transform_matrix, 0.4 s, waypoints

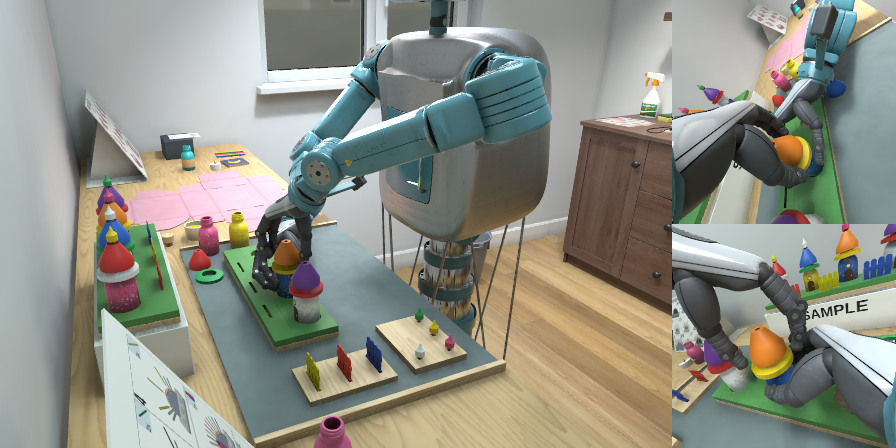R 493 178 60, 0 87 -50, 100 0 1, 37, tips 16 20 124, 21 71 125, 5 73 125. L 490 178 109, 2 -2 -100, -48 87 -2, 58, tips 15 -10 125, 21 -83 125, 4 -83 125. Base. Camera 753 1012 520, -37 -85 -37, -92 40 -1
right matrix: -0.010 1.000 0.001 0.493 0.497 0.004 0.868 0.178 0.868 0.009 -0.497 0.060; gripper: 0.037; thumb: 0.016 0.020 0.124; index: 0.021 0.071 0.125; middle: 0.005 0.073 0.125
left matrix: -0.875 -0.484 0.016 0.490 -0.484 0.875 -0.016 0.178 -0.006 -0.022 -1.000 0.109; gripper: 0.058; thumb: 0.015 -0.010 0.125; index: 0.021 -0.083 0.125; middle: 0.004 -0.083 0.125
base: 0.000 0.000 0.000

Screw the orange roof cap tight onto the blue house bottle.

right matrix: -0.003 1.000 -0.001 0.494 0.503 0.002 0.865 0.178 0.865 0.002 -0.503 0.055; gripper: 0.022; thumb: 0.017 0.052 0.113; index: 0.020 0.053 0.120; middle: 0.005 0.064 0.123
left matrix: -0.562 -0.827 0.025 0.490 -0.827 0.562 -0.012 0.176 -0.004 -0.027 -1.000 0.109
base: -0.001 0.000 0.000
